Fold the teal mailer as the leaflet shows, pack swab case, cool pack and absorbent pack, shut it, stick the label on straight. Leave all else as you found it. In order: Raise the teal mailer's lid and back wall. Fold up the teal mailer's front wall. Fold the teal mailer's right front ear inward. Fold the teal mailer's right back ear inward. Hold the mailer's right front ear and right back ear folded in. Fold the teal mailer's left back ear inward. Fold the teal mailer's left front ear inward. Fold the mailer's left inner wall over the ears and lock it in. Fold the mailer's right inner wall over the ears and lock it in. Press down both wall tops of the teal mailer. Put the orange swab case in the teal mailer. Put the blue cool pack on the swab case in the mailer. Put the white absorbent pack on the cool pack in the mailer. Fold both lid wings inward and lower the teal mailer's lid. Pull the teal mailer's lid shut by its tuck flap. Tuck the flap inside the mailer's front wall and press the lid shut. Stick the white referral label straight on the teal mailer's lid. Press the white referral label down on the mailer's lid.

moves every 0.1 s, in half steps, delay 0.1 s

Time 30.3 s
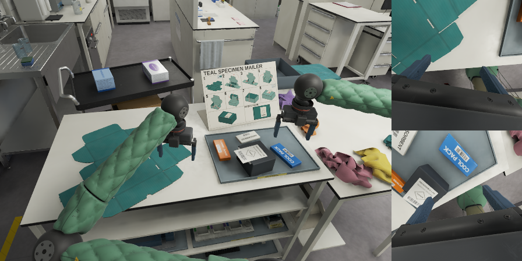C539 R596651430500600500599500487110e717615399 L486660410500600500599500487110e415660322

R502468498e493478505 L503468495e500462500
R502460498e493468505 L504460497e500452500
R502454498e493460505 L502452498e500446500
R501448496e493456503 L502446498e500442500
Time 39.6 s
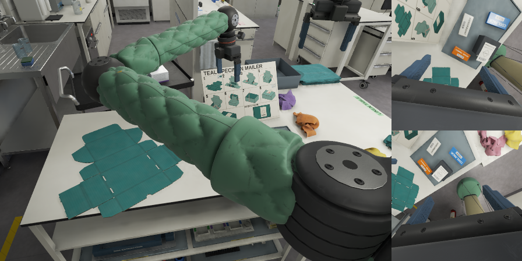C539 R596565430500600500599500487110e717528399 L536612478512599494548489413110e447570385

L507490515503508506500e525474524
L505490515503506506500e525476526
L503490516505506505500e523478522
L503488514505506507500e523480522
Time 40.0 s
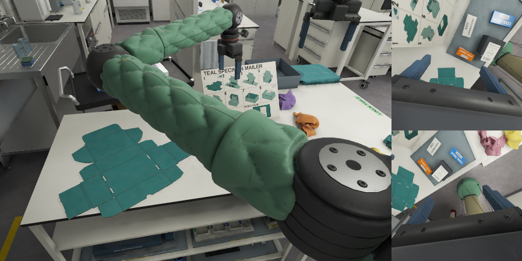C539 R596564430500600500599500487110e717527399 L537611482507600496544493410110e450563388

L502488510503504506500e523482522
L501490508503504506500e520482519
L500492508503504504500e520486519
L500490508503504504500e520490519
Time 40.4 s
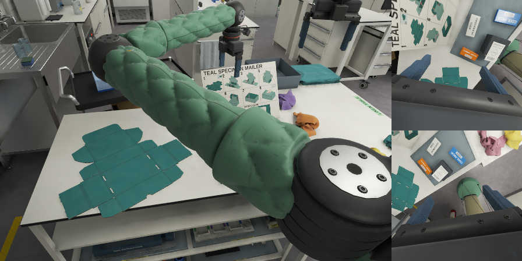C539 R596564430500600500599500487110e717527399 L537609485503600498541497409110e452558390

L501492504e517494517
L500494502501502504500e517496517
L500492502e517498517
Le515504515
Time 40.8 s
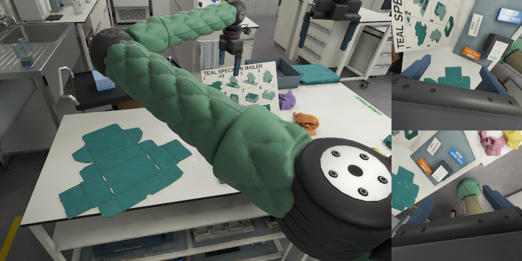C539 R596564430500600500599500487110e717527399 L536608487501600499539499408110e453555391

hold
hold
L504496497502500500500
hold
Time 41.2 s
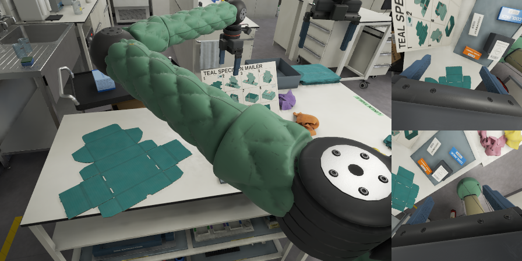C539 R596564430500600500599500487110e717527399 L536608488500600499539499408110e453555391

L502496498
hold
R499498494498502502500
R494500489497504505500
R488502482494506509500e495512505
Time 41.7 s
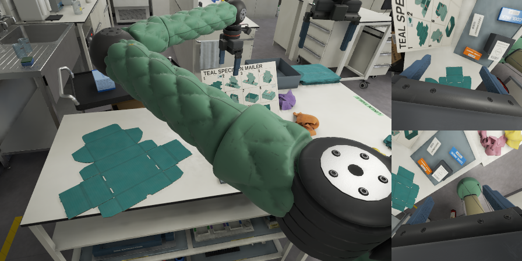C539 R595564430500600499599500486110e717527399 L536608488500600500539500408110e453555391

R481504477490510512500e495512505
R476504472487514515500e493516507
R469504465483516517500e495516507
R464504460479520520500e497516507
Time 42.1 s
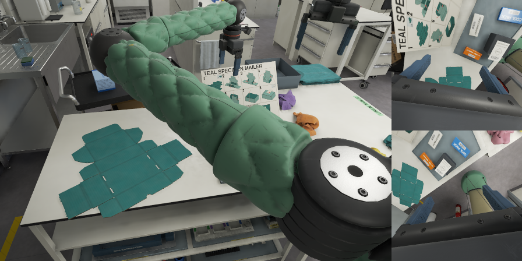C539 R591566426492599493598507479110e717528399 L536608488500600500539500408110e453556391

R461502456475524521500e497518507
R457498453470528522500e498524509
R452492448466532525500e498526509
R447486445460536526500e503522506
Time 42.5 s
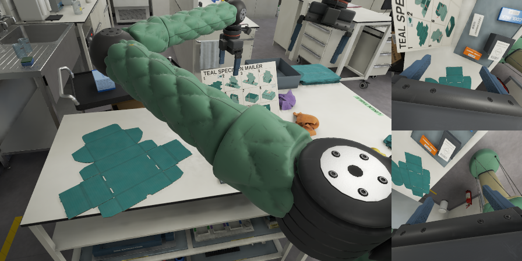C539 R583566418475595479591515461110e718529399 L536608488500600500539500408110e453556391

R447478445456540525500e501522506
R443470446448544524500e500528508
R444462452441546521500e501528508
R445456457435548520500e505528505
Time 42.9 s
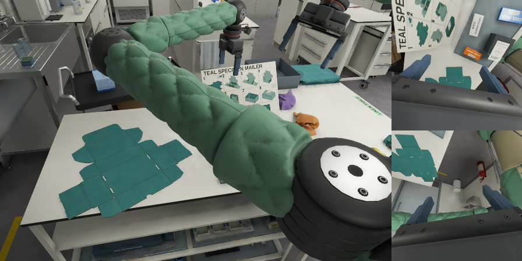C539 R571563407452579462573512433110e720532399 L536608488500600500539500408110e453555391

R447448465428552518500e505530505
R448444475423552514500e503534507
R449438489417554512500e503532507
R454442505414554508500e503534507
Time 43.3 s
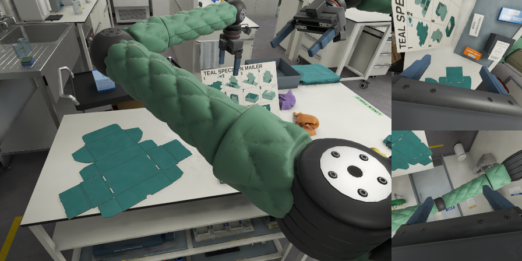C539 R559553400428549452545480413110e722534399 L536608488500600500539500408110e453556391

R459446518412552507500e501534508
R461454532409552505500e500532508
R463466544411552503500e496528509
R467480553411552501500e491520508
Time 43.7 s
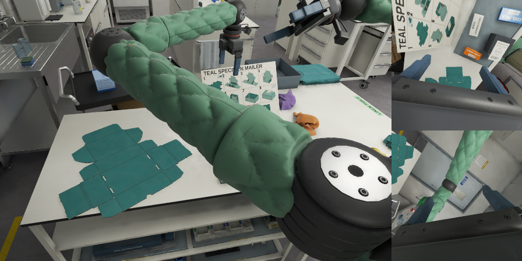C539 R550543404409518462515429431110e723537399 L536608488500600500539500408110e453556391

R471494562414552500500
R475508572416552500500
R480518579420552499500
R490530587420554499500
